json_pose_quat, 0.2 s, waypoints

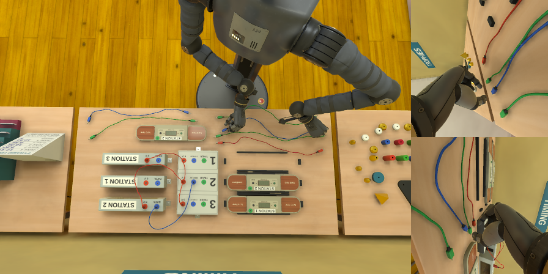R 325 92 53, 59 -38 -71, 54 84 -1, 9, tips 15 30 124, 15 64 125, 6 44 74, -10 40 66, -21 39 59. L 106 479 52, -54 46 -71, -64 -77 0, 10, tips 15 -29 124, 16 -64 126, 7 -44 74, -10 -40 66, -21 -39 60. Base. Camera 588 113 1261, -13 -8 -99, -51 86 0
{"right": {"position": [0.325, 0.092, 0.053], "rotation": [0.365, 0.258, 0.888, -0.109], "gripper": 0.009, "thumb": [0.015, 0.030, 0.124], "index": [0.015, 0.064, 0.125], "middle": [0.006, 0.044, 0.074], "ring": [-0.010, 0.040, 0.066], "little": [-0.021, 0.039, 0.059]}, "left": {"position": [0.106, 0.479, 0.052], "rotation": [0.131, -0.868, 0.316, 0.360], "gripper": 0.010, "thumb": [0.015, -0.029, 0.124], "index": [0.016, -0.064, 0.126], "middle": [0.007, -0.044, 0.074], "ring": [-0.010, -0.040, 0.066], "little": [-0.021, -0.039, 0.060]}, "base": [0.000, 0.000, 0.000]}

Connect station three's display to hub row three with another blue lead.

{"right": {"position": [0.329, 0.090, 0.042], "index": [0.016, 0.063, 0.126], "middle": [0.006, 0.043, 0.073]}, "left": {"position": [0.104, 0.481, 0.041], "rotation": [0.128, -0.870, 0.319, 0.354], "index": [0.015, -0.064, 0.126], "ring": [-0.010, -0.040, 0.065], "little": [-0.021, -0.039, 0.059]}}
